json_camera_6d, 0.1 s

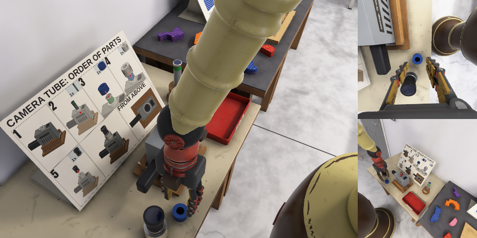R 4 191 719, 0 66 75, 88 36 -32, 54. Camera 756, 0 -66 -75
{"arm": {"position": [0.004, 0.191, 0.719], "rotation": [0.483, -0.661, 0.575, 0.876, 0.364, -0.317], "gripper": 0.054}}

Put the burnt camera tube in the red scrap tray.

{"arm": {"position": [0.003, 0.155, 0.678], "rotation": [0.483, -0.662, 0.574, 0.876, 0.361, -0.321], "gripper": 0.054}}
